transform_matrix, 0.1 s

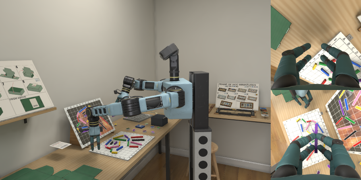R 439 -17 234, 32 31 -90, 70 -72 1, 0, tips 19 -6 130, 19 7 131, -19 11 131, -19 -10 131. L 559 204 68, 0 0 -100, 27 -96 0, 25, tips 19 21 131, 19 -21 131, -19 -21 131, -19 21 131. Base. Camera 211 1357 585, 8 -99 -15, -100 -7 -4
right matrix: 0.639 0.698 0.322 0.439 0.628 -0.716 0.307 -0.017 0.444 0.006 -0.896 0.234; gripper: 0.000; thumb: 0.019 -0.006 0.130; index: 0.019 0.007 0.131; middle: -0.019 0.011 0.131; ring: -0.019 -0.010 0.131
left matrix: 0.964 0.268 0.003 0.559 0.268 -0.964 0.002 0.204 0.004 -0.001 -1.000 0.068; gripper: 0.025; thumb: 0.019 0.021 0.131; index: 0.019 -0.021 0.131; middle: -0.019 -0.021 0.131; ring: -0.019 0.021 0.131
base: 0.000 0.000 0.000

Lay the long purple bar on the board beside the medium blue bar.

right matrix: 0.550 0.786 0.283 0.417 0.698 -0.618 0.361 0.050 0.458 -0.001 -0.889 0.184; thumb: 0.019 -0.005 0.129; index: 0.019 0.004 0.129; middle: -0.019 0.007 0.129; ring: -0.019 -0.006 0.129
left matrix: 0.964 0.267 0.003 0.559 0.267 -0.964 0.002 0.204 0.003 -0.002 -1.000 0.068
